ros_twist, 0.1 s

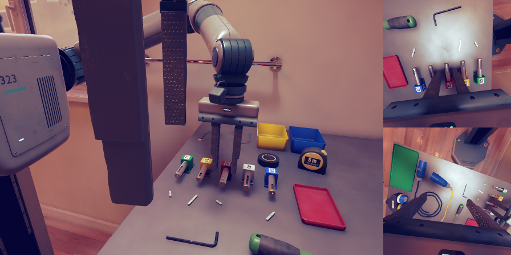R 511 -293 266, 0 0 -100, 0 100 0, 128. L 584 17 61, 0 0 -100, -98 18 0, 35. Camera 560 -470 345, -11 93 -36, 99 12 1

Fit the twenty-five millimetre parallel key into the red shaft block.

right_twist: {linear: {x: 0.000, y: 0.000, z: 0.000}, angular: {x: 0.00, y: 0.00, z: 0.00}}
right_gripper: {position: 0.128}
left_twist: {linear: {x: -0.003, y: 0.002, z: 0.161}, angular: {x: 0.00, y: 0.00, z: 0.00}}
left_gripper: {position: 0.050}
